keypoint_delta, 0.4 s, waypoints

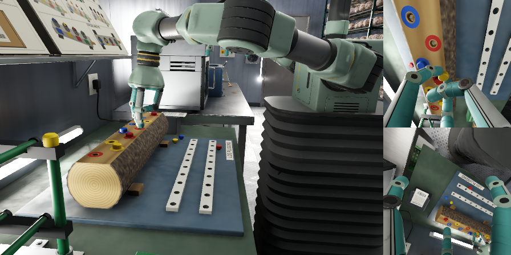R 134 -7 1073, 0 100 0, -10 0 -100, 142, tips 0 -82 147, 71 41 147, -71 41 147. L -128 180 727, -10 99 -3, 93 11 34, 25, tips 0 -26 110, 15 -9 147, -16 -8 148. Base. Camera 331, 1 26 97, 100 -2 0

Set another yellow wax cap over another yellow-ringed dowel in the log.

R500500500500500500500500500 L445499442484499495521502489t500500500i490501496m510502497 B500500500
